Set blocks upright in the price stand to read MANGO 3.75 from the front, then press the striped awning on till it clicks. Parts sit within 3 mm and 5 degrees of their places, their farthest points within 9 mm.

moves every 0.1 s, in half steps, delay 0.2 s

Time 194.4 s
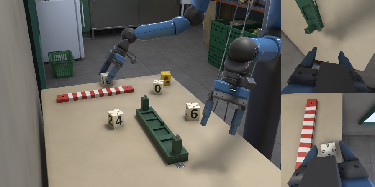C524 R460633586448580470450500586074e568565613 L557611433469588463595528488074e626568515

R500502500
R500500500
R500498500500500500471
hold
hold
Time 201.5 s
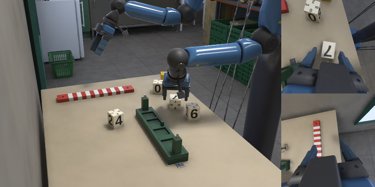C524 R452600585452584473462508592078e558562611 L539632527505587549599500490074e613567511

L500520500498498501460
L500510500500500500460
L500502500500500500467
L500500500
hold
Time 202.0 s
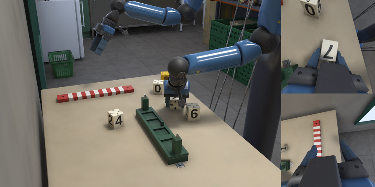C524 R452600585452584473462508592078e558562611 L539638527504587549600500491048e613567511

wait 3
L501488502
L501474502
L500450500
L500428500
L500418500501500502500
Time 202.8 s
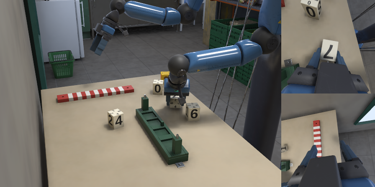C524 R452600585452584473462508592078e558562611 L539636527504587549600500492047e614568511

L499416498501502502500
L494418492499506508500
L489422486497510518500
L484442477495514525500
L479464471491520530500
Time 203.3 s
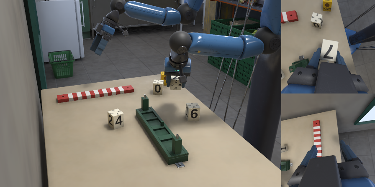C524 R452600585452584473462508592078e558562611 L538614526501588548599504490047e616568511

L478482466486522534500
L478496466482522532500
L478500466481522531500
L477500465481522531500
L477500465482522532500
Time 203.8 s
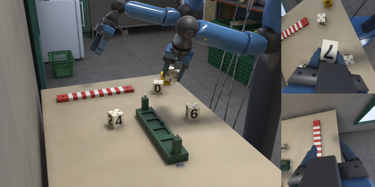C524 R452600585452584473462508592078e558562611 L533605518484590540591529470047e618568512

L476498468482522532500
L478498466480522532500
L478498466475522533500
L477498465472520533500
L478498464470520530500
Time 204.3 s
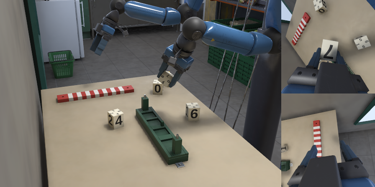C524 R452600585452584473462508592078e558562611 L526605509464589529570546445047e623568512

L478498464464518529500
L477500465460516530500
L475508463456514531500
L478522461450512530500
L477544459445510527500
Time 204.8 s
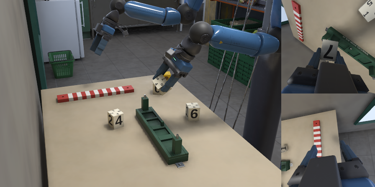C524 R452600585452584473462508592078e558562611 L519605499443582510543540420047e629568514

L480560460442506521500
L485562466447504514500
L489556473455502508500
L493538485470500504500
L496520495486500501500
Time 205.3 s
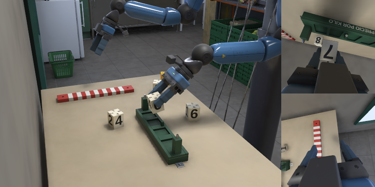C524 R452600585452584473462508592078e558562611 L514617488426564478530502405047e635568515

hold
L500500500498500501500
hold
hold
L500502500
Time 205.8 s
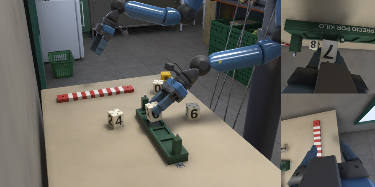C524 R452600585452584473462508592078e558562611 L512622485425558469530488405047e633568514

L502504499499500498500
L500506497
L499508498
L500508500
L498506501
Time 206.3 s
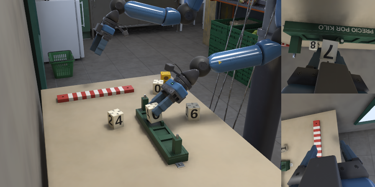C524 R452600585452584473462508592078e558562611 L512623485425559469530487405047e633568514

L497504503
L497504503501500502500
L498504501504500505500
L500502500505500509500
L502504499507500512500
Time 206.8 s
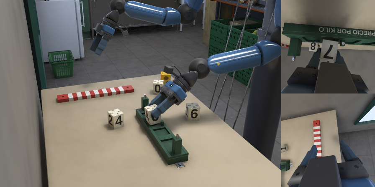C524 R452600585452584473462508592078e558562611 L512625486425559469530488405047e632568514

L504506499507500512500
L506506498504500512500
L506506498504500512500
L504504499505500509500
hold
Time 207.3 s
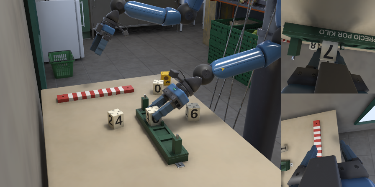C524 R452600585452584473462508592078e558562611 L513627485419552472531496405047e634568514

L502500499
hold
hold
L500500500500500500510
L500500500500500500505
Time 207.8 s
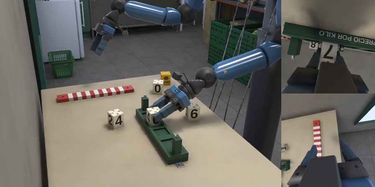C524 R452600585452584473462508592078e558562611 L513627485417549473531500405047e634568515

hold
hold
L500500500
hold
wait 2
L500490500
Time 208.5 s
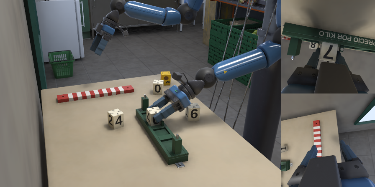C524 R452600585452584473462508592078e558562611 L513627485417549473531499405052e634568515

L500476500
L501452502
L503434503503500500500
L502438512510502502500
L503456526520502502522
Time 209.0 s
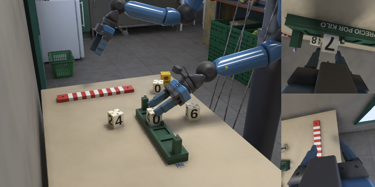C524 R452600585452584473462508592078e558562611 L513620485417549473531500405052e636567515

L505476550535502502500
L508494571548504502500
L511502584557504497500
L513502590561502492500
L516502593561502486500
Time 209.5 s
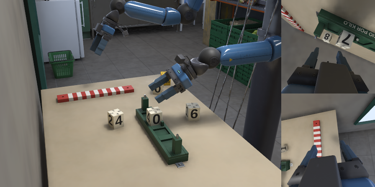C524 R452600585452584473462508592078e558562611 L515612498416554491529530409068e641566516

L516502593559502483500
L516502593556500477500
L515502591554498472500
L516502590552496468500
L516502590546496465500
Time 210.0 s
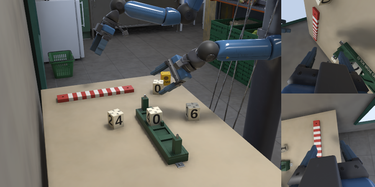C524 R452600585452584473462508592078e558562611 L519612523426562524537569438074e642566514

L519504590541494462500
L519504587538494459500
L519502587536492455500
L518502586530490455500
L520504585523490453500
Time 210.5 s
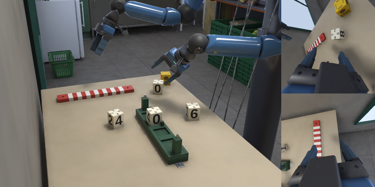C524 R452600585452584473462508592078e558562611 L524613548447570548565570471074e636567512

L520502585521490452500
L520502585517488451500
L520502585512488452500
L520504582506486454500
L519510577502486455500
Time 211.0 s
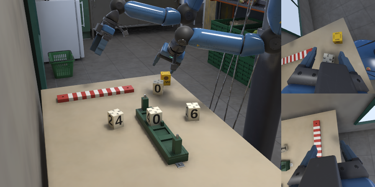C524 R452600585452584473462508592078e558562611 L529613572475576559592537492074e622568513

L517524566500488462500
L513534551499490470500
L508530532498494481500
L504518515498498491500
L501508504
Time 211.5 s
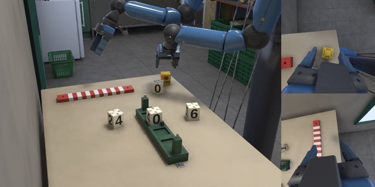C524 R452600585452584473462508592078e558562611 L534619590496581558600502503074e608566520

hold
hold
hold
L500504500
L501508502
L500518503
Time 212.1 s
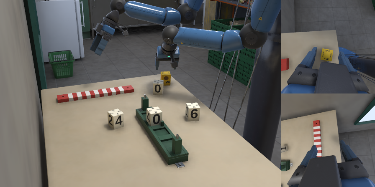C524 R452600585452584473462508592078e558562611 L534621592498582558600500504074e606566522

L499528506
L499538506
L501544504
L500542503
L501534502500500500460
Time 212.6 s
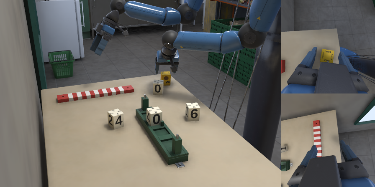C524 R452600585452584473462508592078e558562611 L534628593498582558600500504074e605566523

L500520500500500500460
L500508500500500500460
hold
L500500500
L500500500500500500470
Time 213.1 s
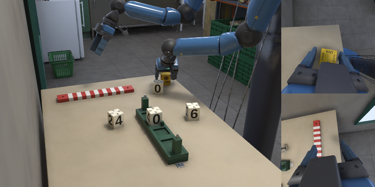C524 R452600585452584473462508592078e558562611 L534636593498581558600500503074e603565524

hold
hold
hold
L502490499
L500476497500498500500
L498452491500494500500
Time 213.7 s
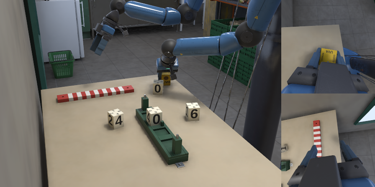C524 R452600585452584473462508592078e558562611 L534636593498581558600500503048e603565524

L498430481500488500500
L495420463499472498500
L493422441499458498500
L489436424500446497500
L487454410500438497500
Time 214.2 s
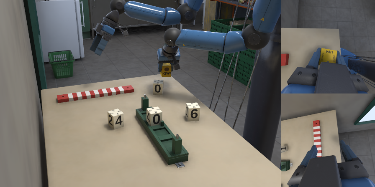C524 R452600585453584473462508592078e558562611 L533621588491582557599500516048e610567520

L487476408499436496500
L488494406499436496500
L487500405500434497500
L487502405500434497500
L490502402500434497500
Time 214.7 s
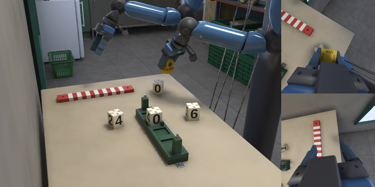C524 R452600585452584473462508592078e558562611 L530610564465583544575497566048e626568512

L490500402500434497500
L492500401500434497500
L493502403500434497500
L493502403500434497500
L495502401502434499500
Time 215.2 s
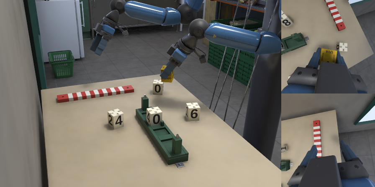C524 R452600585452584473462508592078e558562611 L528610537448584516521494598048e636567510

L495502401502436499500
L497502402502436499500
L497502402503434497500
L499502403503434497500
L499500403502434499500
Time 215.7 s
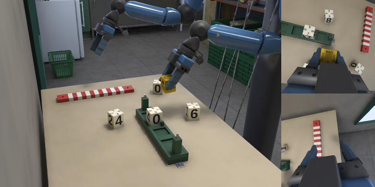C524 R452600585452584473462508592078e558562611 L526610510449585485460492591048e636567512

L500500405502434499500
L500500405502434499500
L501502406503434500500
L501506406503434500500
L502512408503436500500
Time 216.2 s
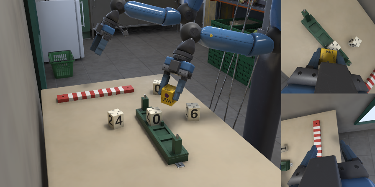C524 R452600585452584473462508592078e558562611 L526610483467586461414490550048e625568513

L502528408501436502500
L503544412501438502500
L504554425501446502500
L502554442501458502500
L501538466501474502500
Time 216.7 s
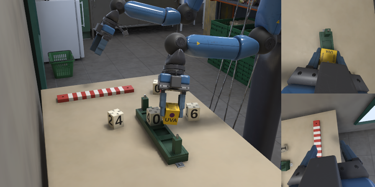C524 R452600585452584473462508592078e558562611 L527617458494587451401488491048e608567508

L500520484500488500500
L501508494500496500500
hold
hold
hold
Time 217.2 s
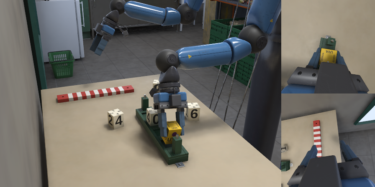C524 R452600585452584473462508592078e558562611 L528626449505587452406488468048e600564504

hold
L500504500
L498508501
L498508501
L501506502
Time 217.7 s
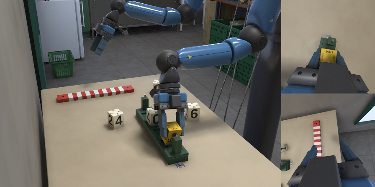C524 R452600585452584473462508592078e558562611 L528627449505587452406488469048e600564504

L504506499
L506504498499500498500
L506502498497500497500
L504502499498500494500
L502504499497500490500
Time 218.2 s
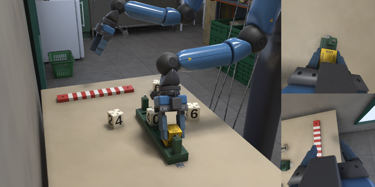C524 R452600585452584473462508592078e558562611 L528628449505587451406488469048e599564504

L500506500494500487500
L498508501493500485500
L498508501493500485500
L497506503494500489500
L498502501495500494500
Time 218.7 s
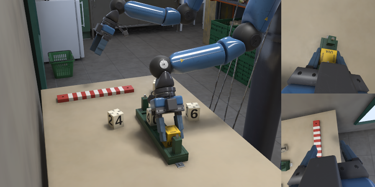C524 R452600585452584473462508592078e558562611 L527630449514583447405497469048e594563503

hold
hold
L500502500500500500510
hold
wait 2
L500500500
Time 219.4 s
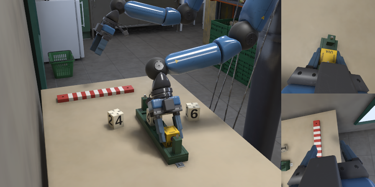C524 R452600585452584473462508592078e558562611 L527630449518581444405500469048e591561503

L500498500
hold
hold
R500502497 L500488500
R501506489 L500474500
R503514472503502500500 L500454500
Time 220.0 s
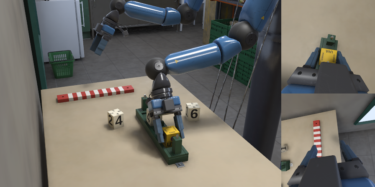C524 R452600585452584473462508592078e558562611 L527630449518581444405500469058e591561503

R504522458504504499500 L503440503502502499500
R505526452504504499500 L506452511502510499500
R503526453504504499500 L511474520500520500500
R503518469503502500500 L518490535500536500500
R503508485 L523496551500552500516
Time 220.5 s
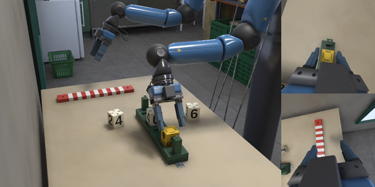C524 R452605576452585476464506593078e558562608 L527619450516582445404500473058e595563505

L526500561500560500500
L529500567503564500500
L530500569503566500500
L530500569500566500500
L528502570502566499500
